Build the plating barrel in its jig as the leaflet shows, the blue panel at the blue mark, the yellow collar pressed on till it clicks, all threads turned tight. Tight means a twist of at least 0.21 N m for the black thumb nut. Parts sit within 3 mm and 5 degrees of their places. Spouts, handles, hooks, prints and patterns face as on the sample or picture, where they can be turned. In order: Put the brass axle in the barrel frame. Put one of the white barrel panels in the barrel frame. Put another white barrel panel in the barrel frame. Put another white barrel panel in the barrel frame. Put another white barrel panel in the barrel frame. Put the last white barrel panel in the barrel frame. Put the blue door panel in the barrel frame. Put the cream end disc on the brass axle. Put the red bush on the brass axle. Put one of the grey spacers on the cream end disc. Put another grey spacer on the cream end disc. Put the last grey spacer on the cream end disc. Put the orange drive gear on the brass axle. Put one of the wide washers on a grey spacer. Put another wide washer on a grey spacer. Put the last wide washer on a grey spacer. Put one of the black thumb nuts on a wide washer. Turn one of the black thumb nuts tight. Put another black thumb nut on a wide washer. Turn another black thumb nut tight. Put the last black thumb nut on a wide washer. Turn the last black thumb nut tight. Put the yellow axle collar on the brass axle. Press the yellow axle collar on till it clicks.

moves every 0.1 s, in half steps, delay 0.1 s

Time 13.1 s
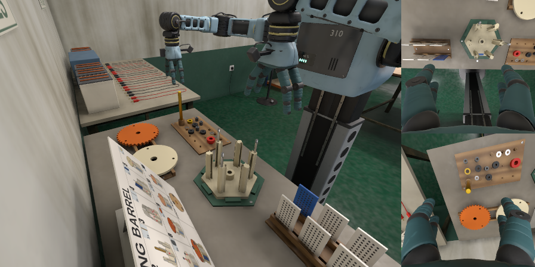C533 R468568479500600500535500406112t519434631i519566631m481566631r481434631e526521529 L542548372500600500449500586112t519566631i519434631m481434631r481566631e598510323

R504496499t500511500i500490500m500490500r500510500 L506490491500488500500t500489500i500511500m500511500r500489500
R504492499t500512500i500488500m500488500r500512500 L509488480500472500500t500488500i500512500m500512500r500488500
R504490499t500511500i500489500m500489500r500511500 L519514457500446500500t500489500i500511500m500511500r500489500
R504490499t500511499i500490499m500490499r500510499 L524552438500424500500t500489499i500511499m500511499r500489499
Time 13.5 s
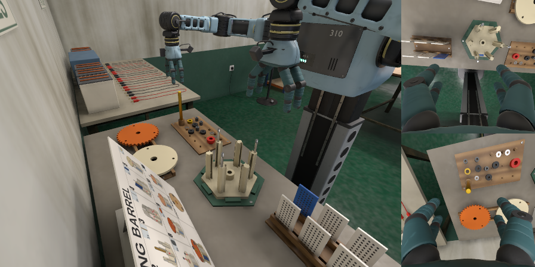C533 R468567479500600500535500406093t519446631i519555632m481555632r481445632e526521529 L543548369500600500438500578094t519555631i519445631m481445631r481555631e600510321

R504498499t500511500i500489500m500489500r500511500 L531588421500406500500t500489500i500511500m500511500r500489500
R505508497t500511500i500489500m500489500r500511500 L532604415500396500500t500488500i500511500m500511500r500489500
R504518499t500512500i500489500m500488500r500512500 L532610415500390500500t500488500i500512500m500512500r500488500
R504522499t500512500i500489500m500489500r500511500 L534612418500388500500t500488500i500511500m500511500r500488500
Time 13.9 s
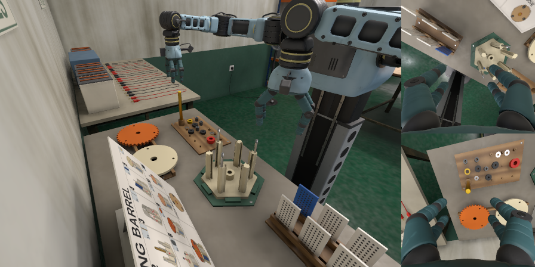C533 R468568479500600500535500406068t519459631i519544631m481543631r481457631e526521529 L547563356500600501405500533068t519541631i519457631m481457631r481543631e612517315

R504524501t500512500i500489500m500489500r500511500 L532612417498390499500t500488500i500511500m500511500r500488500
R504524499t500512500i500488500m500489500r500511500 L532614417498394499500t500488500i500512500m500512500r500488500
R504524499t500511500i500488500m500488500r500512500 L530612425498406499500t500488500i500512500m500512500r500488500
R502524499t500505500i500488500m500488500r500512500 L527610437498422501500t500488500i500512500m500512500r500488500
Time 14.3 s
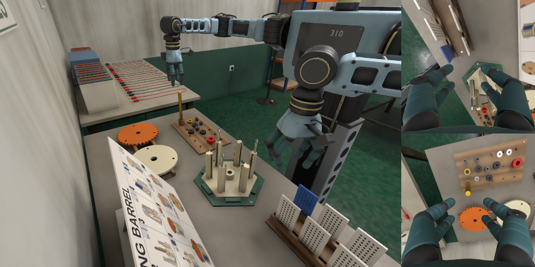C533 R468572479500600500535500406041t519474631i519531632m481531632r481469632e526521529 L552582342501600501404501472040t519526631i519470631m481470631r481530631e622524312

R502522501t500504500i500494500m500494500r500506500 L519592459498448501500t500489500i500513500m500513500r500487500
R502520501t500501500 L512570478499470502500t500495500i500511500m500511500r500492500
R502516501t500507499i500492498m500492498r500508498 L506540491500488500500t500497500i500506500m500506500r500494500
R504512501t500501499i500498499m500498499r500502499 L502518499t500497499i500504499m500504499r500496499
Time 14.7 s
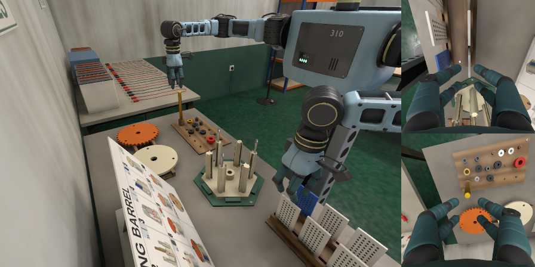C533 R468576479500600500535500406029t519478631i519524631m481524631r481476631e526522529 L554596337500600500413500450018t519517631i519482631m481482631r481518631e626529312

R504510501t500501500m500498500r500502500 Lt500492497i500510496m500510496r500489496
R502506501t500498500 Lt500499500i500502500m500502500r500498500
Lt500502501
R502500501
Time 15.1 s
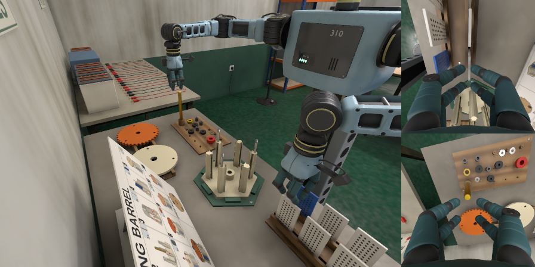C533 R468577479500600500535500406028t519478631i519522631m481522631r481478631e526522529 L554596337500600500414500450011t519514631i519487630m481487630r481514630e625529312

hold
Li500499500m500499500
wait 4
R504496499 L504498499
hold
hold
